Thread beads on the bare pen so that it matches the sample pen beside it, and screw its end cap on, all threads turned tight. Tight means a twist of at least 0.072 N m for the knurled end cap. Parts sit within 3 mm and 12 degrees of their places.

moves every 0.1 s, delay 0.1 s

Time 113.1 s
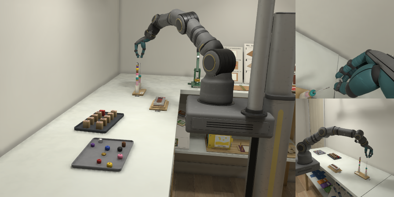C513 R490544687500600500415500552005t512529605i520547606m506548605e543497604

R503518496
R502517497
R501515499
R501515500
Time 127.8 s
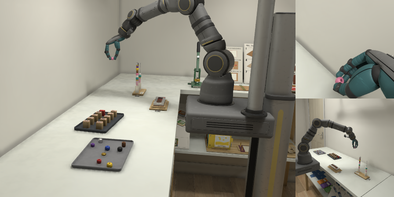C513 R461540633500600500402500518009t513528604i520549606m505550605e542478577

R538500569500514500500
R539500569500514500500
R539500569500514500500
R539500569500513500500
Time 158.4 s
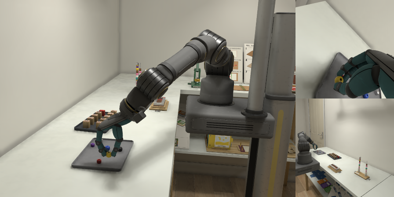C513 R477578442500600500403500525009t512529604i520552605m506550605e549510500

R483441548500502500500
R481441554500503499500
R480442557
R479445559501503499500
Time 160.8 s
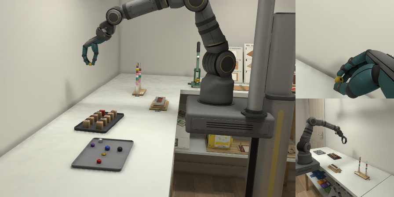C513 R444540580500600500409500541009t512529604i520552605m506550605e543475552

R521500581500503500500
R524500580
R527499579500503500500
R530499578e499502522
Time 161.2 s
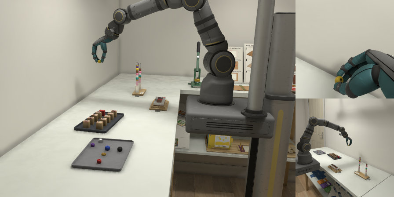C513 R450540602500600500410500543009t512529604i520552605m506550605e543475561

R533499577500503500500
R535500575
R536500575501503500500
R537500575
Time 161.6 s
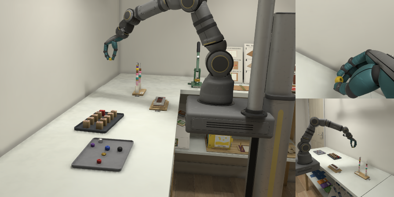C513 R460540626500600500411501546009t512529604i520552605m506550605e542476568

R538500574501502500500
R538499574500502501500
R538500574500503501500
R537500574
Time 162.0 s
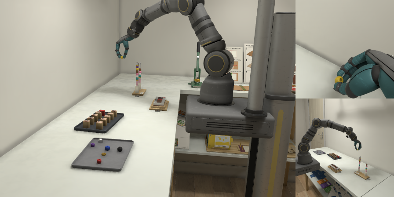C513 R472540650500600500412500548009t512529604i520552605m506550605e541480579

R537500574501503500500
R537500573
R536501570501502500500
R530505557500502500500
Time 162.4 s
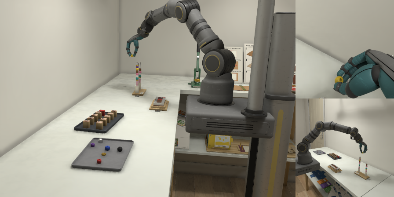C513 R483540674500600500414500551009t512529604i520552605m506550605e541489594

R522509542
R513508524
hold
R502502504
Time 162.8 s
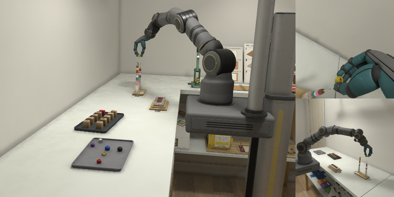C513 R491542687500600500414500552009t512529604i520552605m506550605e542497603

hold
hold
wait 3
R499500499
hold
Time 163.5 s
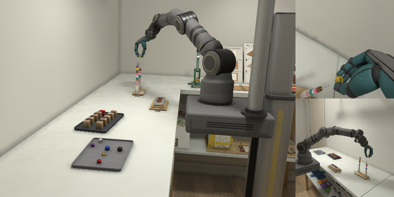C513 R491543687500600500415500552009t512529604i520552605m506550605e542497603

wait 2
R501507498
R502514498
R502518498
R501518499
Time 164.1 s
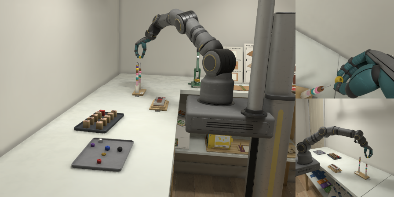C513 R491545687500600500415500552009t512529604i520552605m506550605e542496602

R500515499
R500513500
R500514500
R500517500
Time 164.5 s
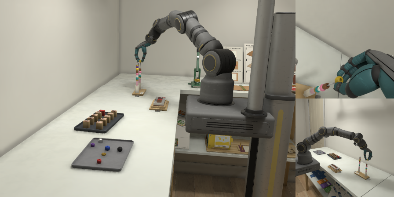C513 R491550687500600500414500552009t512529604i520552605m506550605e542496602

R500520500
R500520500
R500514500
hold
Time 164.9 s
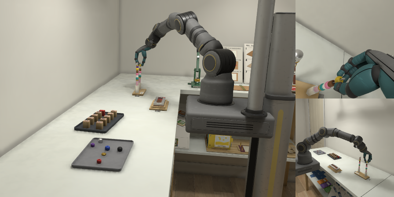C513 R491556687500600500414500552009t512529604i520552605m506550605e541497603

hold
hold
hold
hold
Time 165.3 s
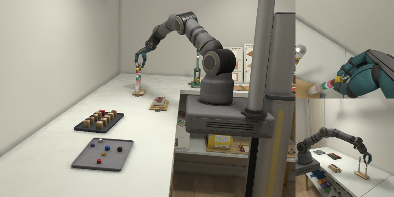C513 R491557687500600500414500552009t512529604i520552605m506550605e542497603

hold
Rt501502500i500499500m500499500
Rt500501500
Rt500499500i500501500m500501500
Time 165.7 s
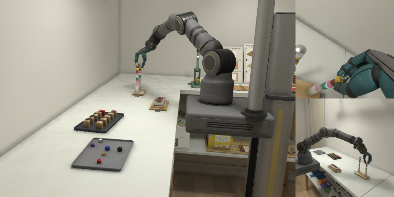C513 R491557687500600500414500552009t513529605i520552605m506550605e542497603

Rt500499500m500501500
Rt500498500i500503500m500502500
Rt500497500i500503500m500503500
Rt500497500i500503500m500504500
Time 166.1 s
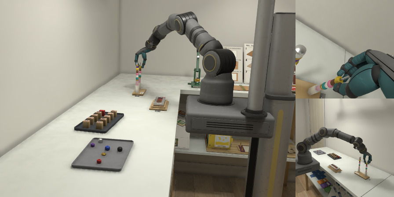C513 R491557687500600500414500552012t512527605i520554605m506552605e542497603

Rt500497500
Ri500500501
Rt500498500i500499500
R499498500i500499500
R499488499
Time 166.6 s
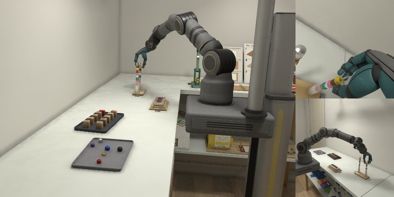C513 R491557687500600500414500552018t512524605i520555606m506555605e542497603

R499476498t501501500
R494464488500497500500
R488459476500493500500
R479468460500488500500
